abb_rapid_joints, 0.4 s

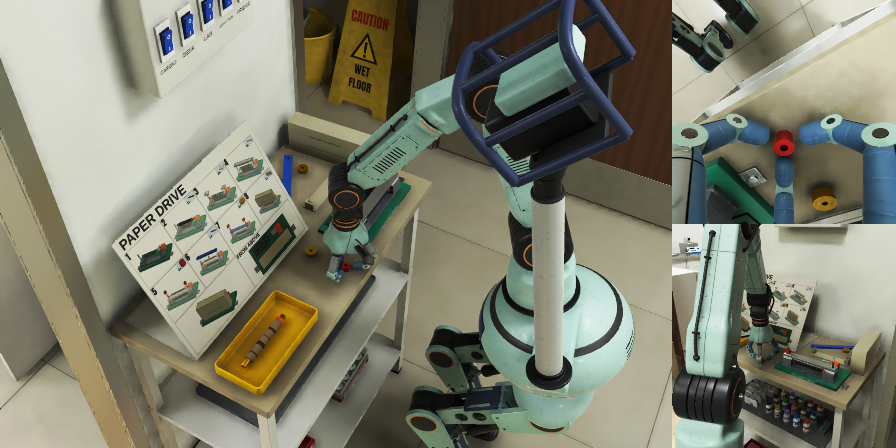R joints -17 6 123 -5 40 0, 347 106 3, 0 0 -100, 94 35 0, 31, tips 0 -23 132, 20 12 132, -20 12 133. Torso joints 143. Base. Camera -7 1120 1272, 24 -65 -72, -94 -34 0
MoveAbsJ [-16.8,6.2,122.8,-5.4,40.1,-0.1], vmax, fine, tool0;
g_MoveTo 30.6;
Set_thumb [0.0,-23.3,132.4];
Set_index [20.2,11.7,132.2];
Set_middle [-20.1,11.9,132.5];
Set_torso [142.8];
Set_base [0.0,0.0,0.0];

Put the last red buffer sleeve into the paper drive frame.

g_MoveTo 0.0;
Set_thumb [0.0,-14.7,131.8];
Set_index [12.0,7.1,130.9];
Set_middle [-10.9,6.3,131.2];
